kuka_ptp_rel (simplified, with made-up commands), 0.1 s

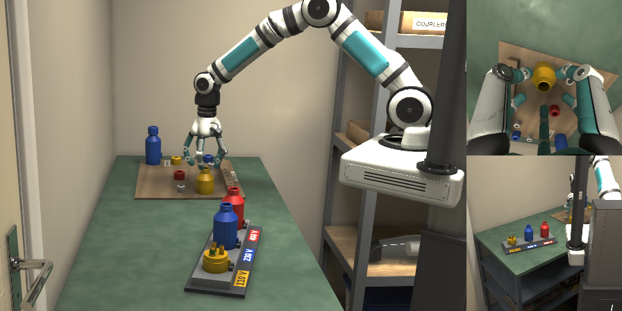R joints -11 41 90 0 49 9, 645 119 113, 0 0 -100, 100 3 0, 69, tips 0 -43 147, 40 -13 147, 25 34 147, -25 35 147, -40 -13 147. Torso joints 728. Base. Camera -265 1391 581, 51 -81 -27, -84 -55 4

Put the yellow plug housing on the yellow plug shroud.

PTP_REL {A1 0.03, A2 0.76, A3 -0.29, A4 -0.05, A5 -0.36, A6 -0.53}
GRIP(69.4)
